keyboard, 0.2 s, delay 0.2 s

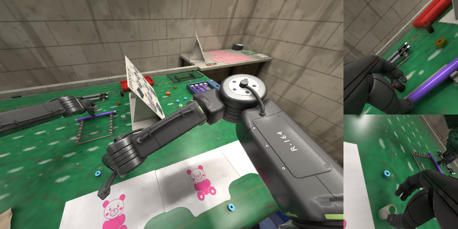R -190 416 171, 0 100 0, -87 0 50, 33, tips 13 17 104, 20 62 105, 5 62 105, -9 34 56, -18 33 50. L -437 423 488, -9 97 24, 34 26 -90, 28, tips 13 -19 104, 20 -59 105, 5 -60 105, -8 -34 56, -18 -33 50. Base. Head 0 42. Camera 471, 0 67 74, 100 0 0

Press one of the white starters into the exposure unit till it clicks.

R> f2 L> f2 w1
